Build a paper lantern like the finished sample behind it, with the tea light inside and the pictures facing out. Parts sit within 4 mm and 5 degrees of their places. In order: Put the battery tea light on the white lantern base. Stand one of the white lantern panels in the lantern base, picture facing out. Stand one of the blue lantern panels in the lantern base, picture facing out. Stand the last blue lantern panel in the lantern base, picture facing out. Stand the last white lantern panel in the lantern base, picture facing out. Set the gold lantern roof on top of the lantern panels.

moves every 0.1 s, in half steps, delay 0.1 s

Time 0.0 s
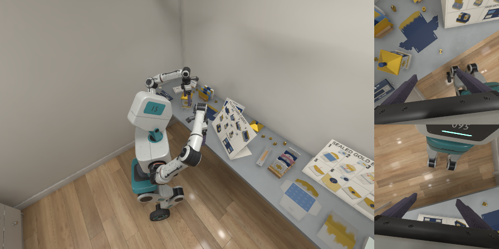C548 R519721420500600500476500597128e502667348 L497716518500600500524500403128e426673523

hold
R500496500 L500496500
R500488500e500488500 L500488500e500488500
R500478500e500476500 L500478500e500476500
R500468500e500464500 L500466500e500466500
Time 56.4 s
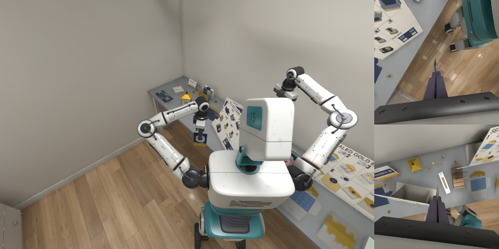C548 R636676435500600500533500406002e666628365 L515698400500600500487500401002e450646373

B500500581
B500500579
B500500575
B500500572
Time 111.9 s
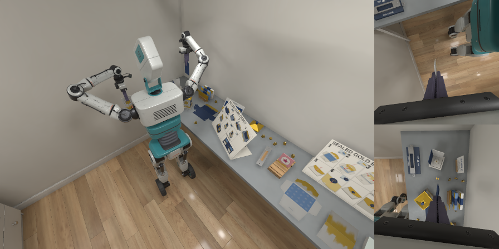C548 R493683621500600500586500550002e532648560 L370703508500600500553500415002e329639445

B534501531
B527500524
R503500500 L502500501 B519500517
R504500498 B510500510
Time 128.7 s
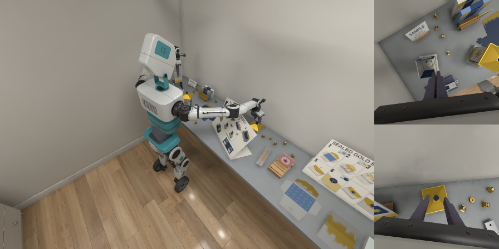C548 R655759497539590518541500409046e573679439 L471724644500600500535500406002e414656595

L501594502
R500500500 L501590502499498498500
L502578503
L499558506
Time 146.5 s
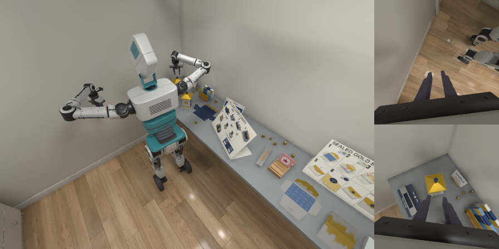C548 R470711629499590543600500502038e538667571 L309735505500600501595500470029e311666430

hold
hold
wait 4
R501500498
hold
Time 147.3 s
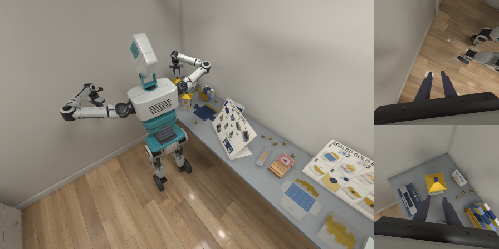C548 R470711629500590543600500502038e538666571 L309735505500600501595500470029e311666430

R500500500
hold
hold
hold
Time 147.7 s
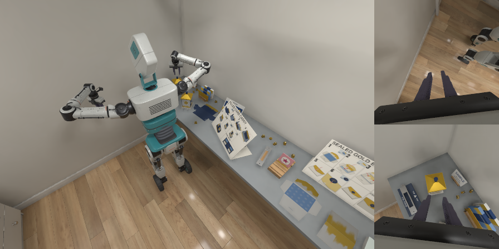C548 R470711629499590543600500502038e538667571 L309735505500600501595500470029e311666430

hold
hold
hold
hold
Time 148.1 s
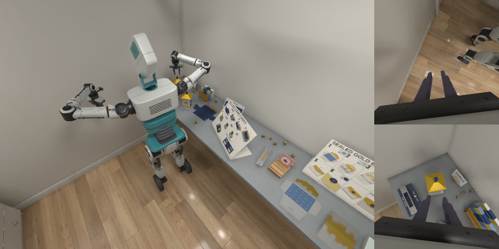C548 R470711629500590543600500502038e538667571 L309735505500600501595500470029e311666430

done
